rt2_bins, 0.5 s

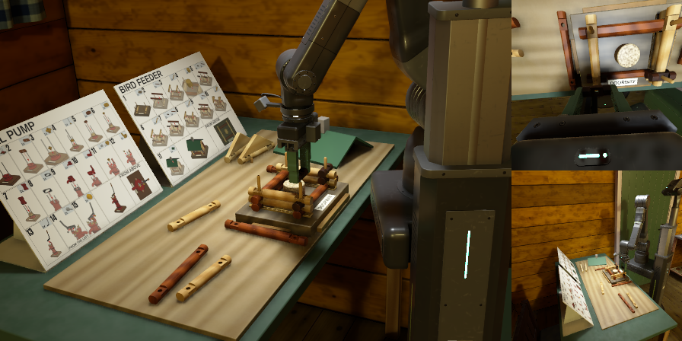R 71 289 140, 0 0 -100, 92 -39 0, 49. Base. Camera -1163 256 669, 92 10 -39, 8 -100 -6

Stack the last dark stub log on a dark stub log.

0 128 128 106 128 128 128 151 128 128 128
